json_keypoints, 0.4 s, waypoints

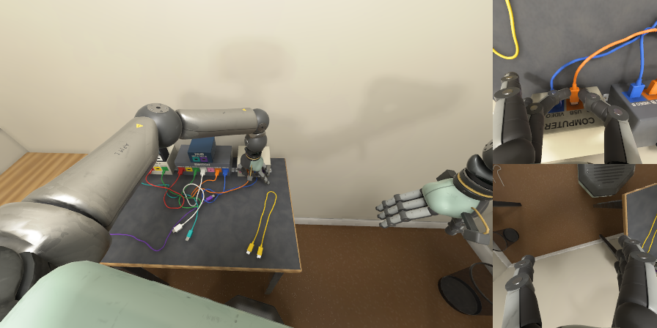R 423 -331 276, 0 0 -100, 0 100 0, 126, tips 0 -75 145, 23 74 147, 0 74 147, -23 74 147. L 633 138 58, 12 12 -99, -7 99 11, 10, tips 0 14 144, 23 -89 140, 0 -13 146, -23 -78 145. Base. Camera 130 19 706, 64 17 -75, 25 -97 0
{"right": {"points": [423.6, -331.0, 395.6, 423.4, -404.0, 275.6, 423.5, -257.9, 275.6], "thumb": [0.0, -75.3, 145.1], "index": [23.0, 73.7, 146.7], "middle": [0.0, 73.7, 146.7], "ring": [-23.0, 73.7, 146.7]}, "left": {"points": [618.2, 124.1, 176.2, 631.9, 152.9, 59.6, 634.1, 123.5, 56.3], "thumb": [0.0, 14.0, 144.4], "index": [23.0, -88.6, 140.3], "middle": [0.0, -13.3, 145.8], "ring": [-23.0, -77.9, 144.9]}, "base": [0.0, 0.0, 0.000]}

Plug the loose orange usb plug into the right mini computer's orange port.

{"right": {"points": [424.1, -331.0, 395.3, 423.9, -404.1, 275.3, 424.0, -258.0, 275.2], "index": [23.0, 73.6, 146.7], "middle": [0.0, 73.6, 146.8], "ring": [-23.0, 73.6, 146.8]}, "left": {"points": [623.7, 125.6, 174.8, 639.1, 150.6, 58.1, 640.9, 130.8, 55.8], "thumb": [0.0, -7.0, 133.4], "index": [23.0, -88.8, 140.5], "middle": [0.0, 16.8, 128.7], "ring": [-23.0, -77.5, 145.1]}, "base": [-0.3, -0.1, 0.000]}
